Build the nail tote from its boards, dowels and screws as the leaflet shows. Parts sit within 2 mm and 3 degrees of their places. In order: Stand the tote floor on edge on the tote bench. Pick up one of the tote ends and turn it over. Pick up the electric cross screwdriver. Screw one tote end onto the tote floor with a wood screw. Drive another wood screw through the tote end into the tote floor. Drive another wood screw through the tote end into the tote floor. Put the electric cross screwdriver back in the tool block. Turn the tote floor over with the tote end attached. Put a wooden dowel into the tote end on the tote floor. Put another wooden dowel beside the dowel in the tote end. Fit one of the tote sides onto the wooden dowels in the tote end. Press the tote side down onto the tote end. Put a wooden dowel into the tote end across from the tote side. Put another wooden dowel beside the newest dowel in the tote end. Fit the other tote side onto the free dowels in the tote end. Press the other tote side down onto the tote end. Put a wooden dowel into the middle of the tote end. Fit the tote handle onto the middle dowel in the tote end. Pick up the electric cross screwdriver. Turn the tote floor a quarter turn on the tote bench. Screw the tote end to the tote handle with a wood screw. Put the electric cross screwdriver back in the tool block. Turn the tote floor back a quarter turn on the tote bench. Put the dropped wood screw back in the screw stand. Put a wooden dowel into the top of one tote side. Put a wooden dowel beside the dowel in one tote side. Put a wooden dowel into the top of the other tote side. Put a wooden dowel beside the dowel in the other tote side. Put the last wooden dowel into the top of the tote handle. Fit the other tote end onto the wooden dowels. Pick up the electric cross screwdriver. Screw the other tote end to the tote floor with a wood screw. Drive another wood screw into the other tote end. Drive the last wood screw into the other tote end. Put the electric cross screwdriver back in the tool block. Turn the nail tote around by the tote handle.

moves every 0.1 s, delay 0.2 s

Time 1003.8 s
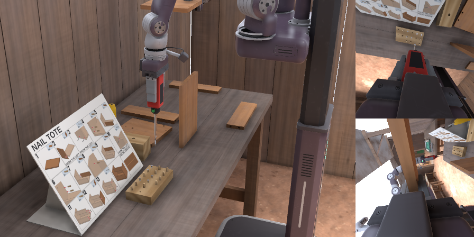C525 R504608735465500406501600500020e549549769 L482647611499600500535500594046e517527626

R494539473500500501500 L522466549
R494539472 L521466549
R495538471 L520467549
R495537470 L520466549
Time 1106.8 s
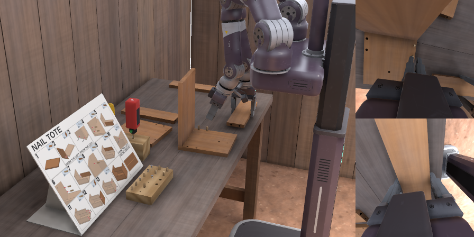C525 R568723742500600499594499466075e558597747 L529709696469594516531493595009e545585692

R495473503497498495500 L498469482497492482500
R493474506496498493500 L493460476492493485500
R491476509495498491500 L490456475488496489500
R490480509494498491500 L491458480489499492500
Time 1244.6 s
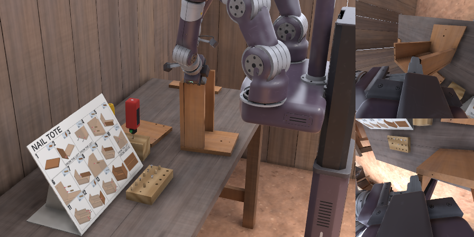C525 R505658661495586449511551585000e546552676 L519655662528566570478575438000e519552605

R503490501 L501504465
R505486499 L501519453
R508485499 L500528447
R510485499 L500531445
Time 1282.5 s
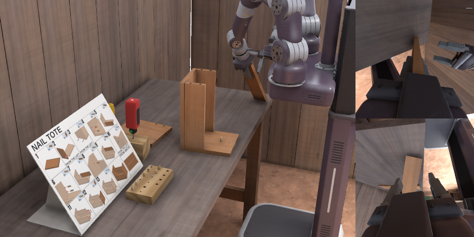C525 R597697790473582450596517476065e616581809 L574688761536585539550447569020e572580706

R482488471509480502500 L474487444492494505500
R483488470509481502494 L476487443491494505500
R483488470510480503500 L478487443491494506500
R483488470510480503495 L480488442491494506500
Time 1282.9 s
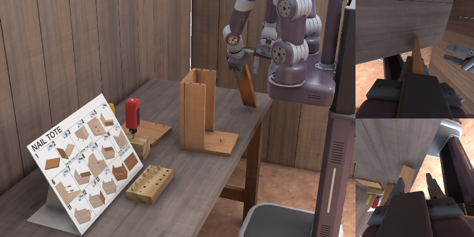C525 R590693778485588455598520507053e606573794 L564683738527591532547459578020e572570693

R484488470509480503500 L482489441491494506500
R485488470509480502494 L483490441491494506500
R486488470509480502500 L485490440490493506500
R488487470509480502500 L487489439490493506500
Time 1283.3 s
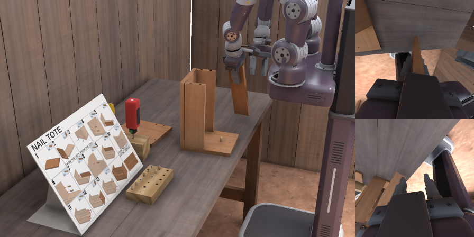C525 R584688765494594465590520538042e601567776 L556678714516596523543472586020e577563681

R490488471509480503500 L489489439490493506500
R492488471509480503500 L492490439490493506500
R494488471508480502500e508491471 L493490441490494506500
R495488471508480502497e511492474 L494490446490494505500
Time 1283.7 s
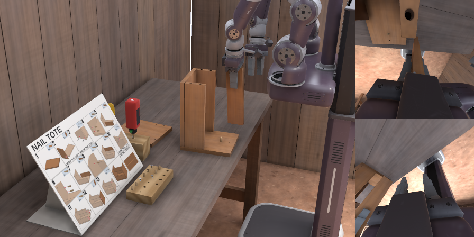C525 R580684753499598478574515565042e601561762 L552674689507599511536487593020e584558671

R497489473509480502497e512493477 L492493459492495504500
R500490474509481502500e512494479 L488497473494496503500
R501491477508483502500e513497484 L485501488
R501492480506485501500e512498488 L485502499
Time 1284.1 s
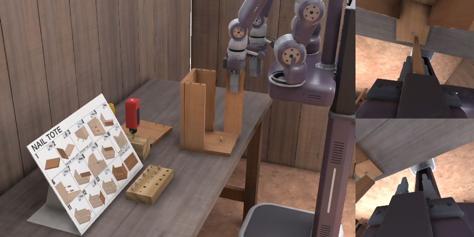C525 R580680742501600492552506585039e606558752 L549671672501600502529498596020e588557668

R501493485504489501500 L488502503
R502495490503493500500e505499497 L492501503e482495502
R502498495502496500500e501499497 L496500502e487493501
hold
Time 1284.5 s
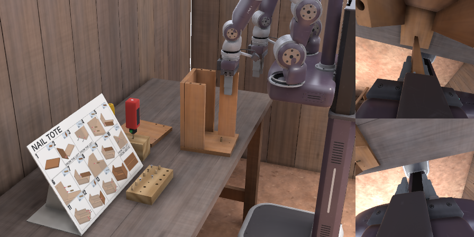C525 R580677735500600500537500593039e610558748 L543672672501600500529499596020e582557669

hold
R501499500
hold
hold
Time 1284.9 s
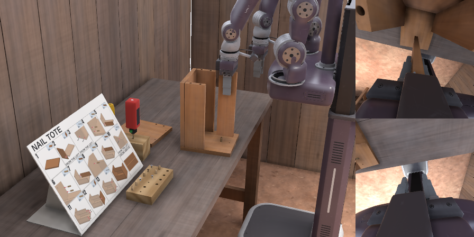C525 R580677735500600500535500594039e610558747 L543672672500600500529499596020e581556669

R501500501 L501499501
L501499502
hold
hold
hold
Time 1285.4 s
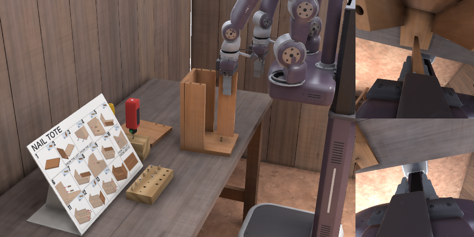C525 R581677735500600500535500594039e610558748 L543672672500600500529499596020e581556669

L501502501
L501504502499500500500
L501505502
L500504501
L500504500
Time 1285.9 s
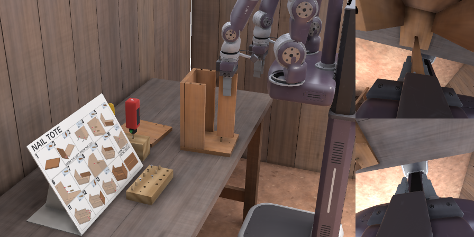C525 R581677735500600500535500594039e610558747 L543674673500600500529500596020e579557670

L501504500
L501504500
L501504500
R500500501 L501505500
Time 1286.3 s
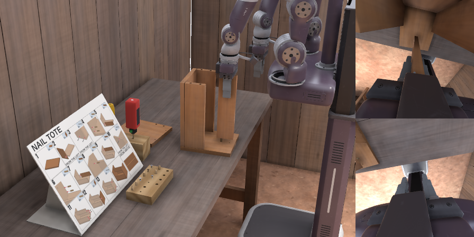C525 R581677735500600500535500594039e610558747 L543676673500600500529500596020e577557670

hold
L500505500
hold
L500504500
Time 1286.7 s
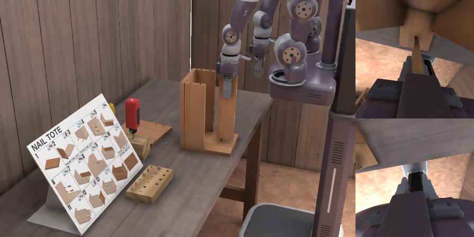C525 R581677735500600500535500594039e609558747 L543676673500600500529500596020e577558670

L501502500
L501498501
L501495501
L501492501
L502493500
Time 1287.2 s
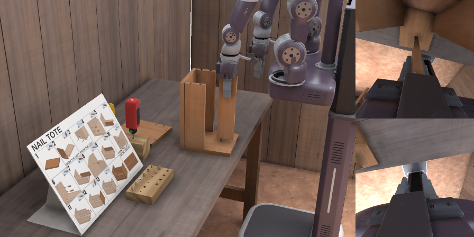C525 R580677735500600500535500594039e610558748 L543675673500600500529500596020e578557670

hold
hold
L500499501
hold
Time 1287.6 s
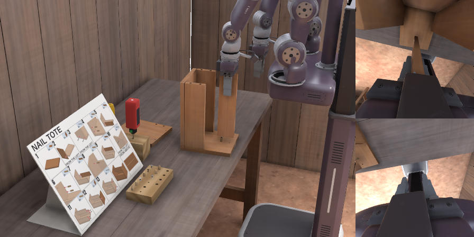C525 R581677735500600500535500594039e610558748 L544674673500600500529500596020e580557670

L499499500500501499500
L499500499
L499501500500500500500
L500502500
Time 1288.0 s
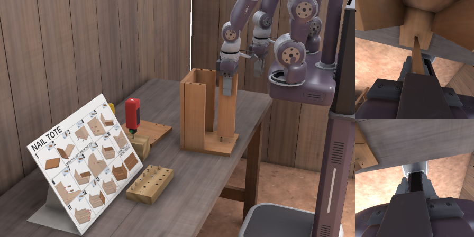C525 R581677735500600500535500594039e610558748 L543674673501600500530500595020e579557670

L501503500
L501504500
L500505501
L500504501
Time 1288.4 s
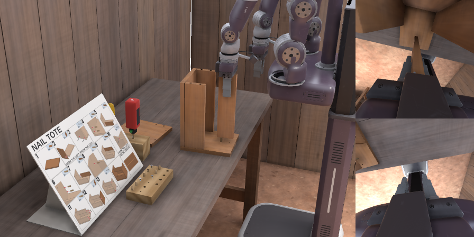C525 R581677735500600500535500594039e610558748 L543675673501600500530500596020e577557670

hold
hold
L501501500
L500503500
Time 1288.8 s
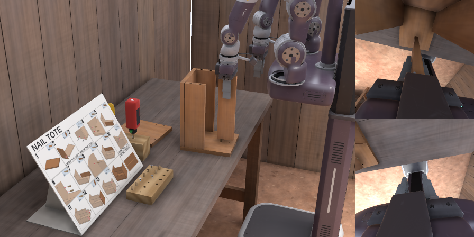C525 R581677735500600500535500594039e610558748 L543677673501600500530500596020e576558670

L500506500
L500508501
L500508501
L500508500
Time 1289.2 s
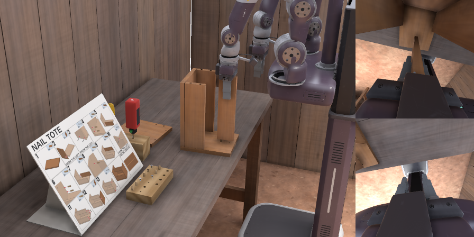C525 R581677735500600500535500594039e610558748 L543678673501600500530500596020e575558670

L500509500
L500509500
L499509500
L499510500
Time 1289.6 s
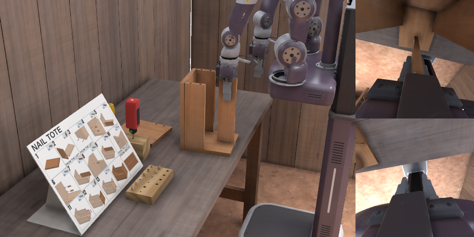C525 R581677735500600500535500594039e609558747 L543679673501600500530500596020e574559670

L500510500
L500510500
hold
L499510500
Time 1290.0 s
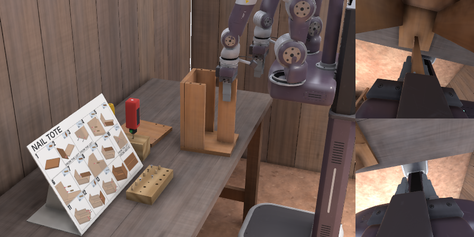C525 R581677735500600500535500594039e609558747 L543679673501600500530500596020e573559670

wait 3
L500510500
L500511500
hold
L499511500
hold
L500512500
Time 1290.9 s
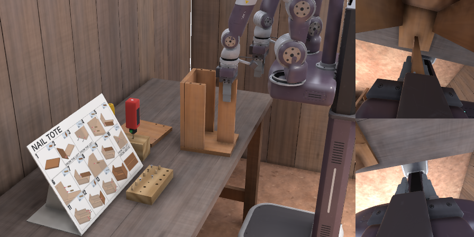C525 R581677735500600500535500594039e610558748 L543680673501600500530500596020e573559670

hold
L499511500
hold
hold
hold
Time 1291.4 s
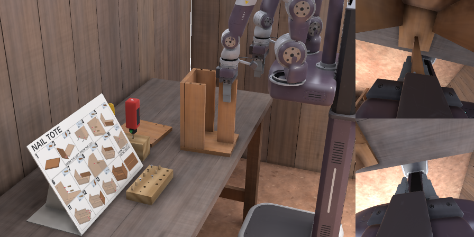C525 R581677735500600500535500594039e610558748 L543680673501600500529500596020e572560670

hold
L499511500
L500512500
hold
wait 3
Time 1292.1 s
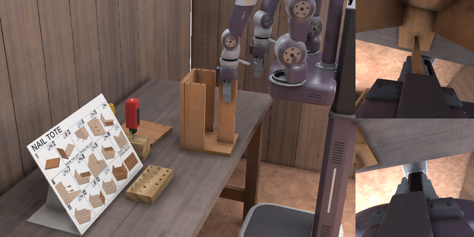C525 R581677735500600500535500594039e610558748 L543680673501600500529500596020e572560670

hold
L499512500
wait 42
L500513500
hold
L499512500
hold
hold
hold
hold
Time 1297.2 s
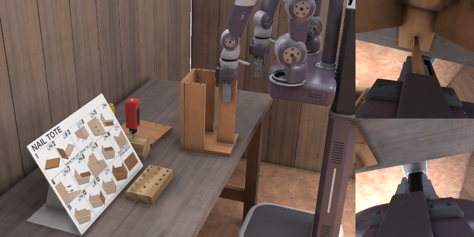C525 R581677735500600500535500594039e610558748 L543680673501600500529500596020e572560670

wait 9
L500513500
L500512500
hold
hold
hold
hold
L499512500
hold
hold
hold
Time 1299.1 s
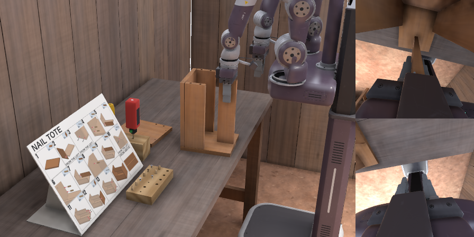C525 R581677735500600500535500594039e610558748 L543680673501600500529500596020e572560670

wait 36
L500510500
L500508500500500500508
L500505500
L501502500500500500516
L501494501
L501482501500500500504
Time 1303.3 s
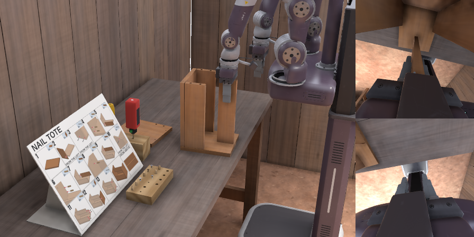C525 R581677735500600500535500594039e610558748 L543680673501600500529500596036e573560670

L501465500
L501454500
L501455500
L501464501500500499500
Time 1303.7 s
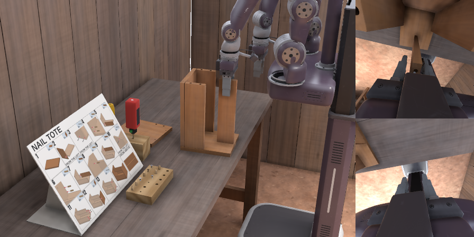C525 R580677735500600500535500594039e610558748 L543668673500600500529500596040e585555669

L500479501
L500491500
L499497500
L499499499
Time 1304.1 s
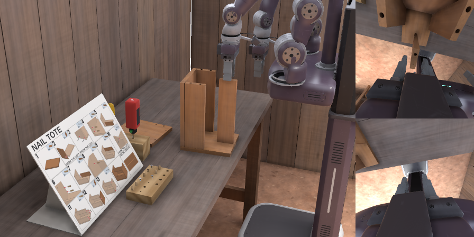C525 R581677735500600500535500594039e610558748 L543658673501600500529500596040e594553668

L496498495
L492498488
L490502478
L492509468
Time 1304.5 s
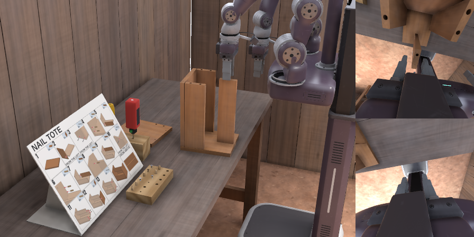C525 R581677735500600500535500594039e610558748 L542657670501600500529500596040e592553668

L502521463
L513531462
L518536466
L517535471
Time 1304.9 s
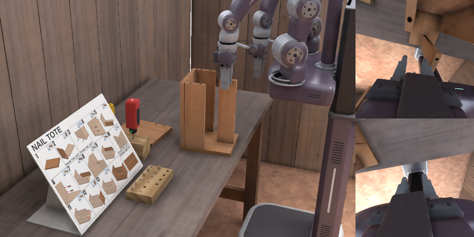C525 R580677735500600500535500594039e610558748 L542665656501600501529498596040e585554666

L512527480498500500500
L507518488
L503509494
hold
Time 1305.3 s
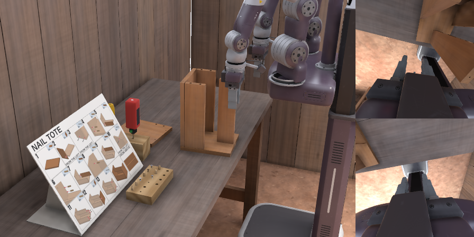C525 R580677735500600500535500594039e610558748 L547676647501600501529499596040e578558660

hold
hold
B501503500
B504513500
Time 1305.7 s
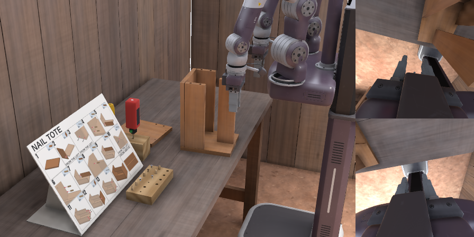C525 R581677735500600500535500594039e610558748 L547677647501600500529500596040e577558660

B509526500
B513540501
L496502496 B516550501
B518557501
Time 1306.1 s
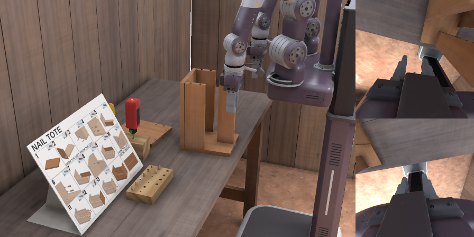C525 R575677728500600500535500594039e603558740 L542677640501600499529500596040e570558652

B519559500
B519558501
B517553501
B515545501
